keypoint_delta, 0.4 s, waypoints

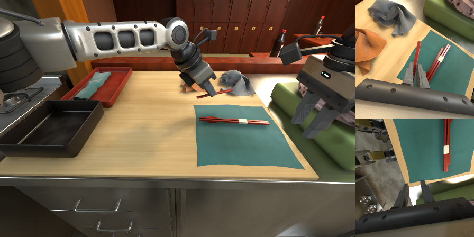R 256 205 223, 0 100 0, 3 0 100, 30. L 104 237 418, 56 80 21, 35 0 -94, 10. Base. Head 0 40. Camera 315, 0 64 77, 100 0 0

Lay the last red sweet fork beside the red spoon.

R500500500 L540511492502498465519498460 B500500500
